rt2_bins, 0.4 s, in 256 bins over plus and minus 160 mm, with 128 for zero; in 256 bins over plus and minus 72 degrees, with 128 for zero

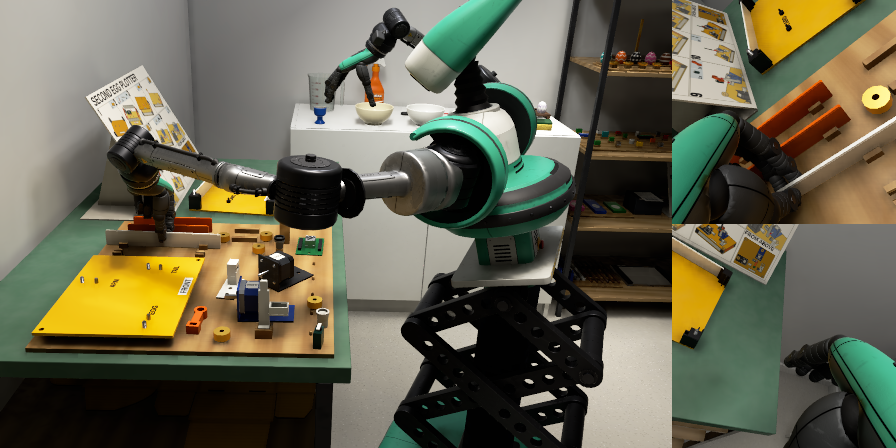R 462 -258 1051, 0 0 -100, 99 10 0, 96, tips 15 -12 123, 21 106 124, 4 106 125, -13 107 122, -28 104 102. L 591 361 887, 0 1 -100, -41 91 1, 0, tips 15 -40 124, 24 -54 126, 7 -54 125, -10 -40 63, -21 -39 57. Base. Camera -142 1264 1378, 35 -85 -38, -92 -40 3

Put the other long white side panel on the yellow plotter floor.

0 128 128 128 128 128 128 0 128 128 128 128 128 128 128 128 128 128 128 128 128 128 128 128 128 143 128 128 128 255 128 128 128 127 129 128 128 129 128 128 128 126 128 128 126 128 128 128
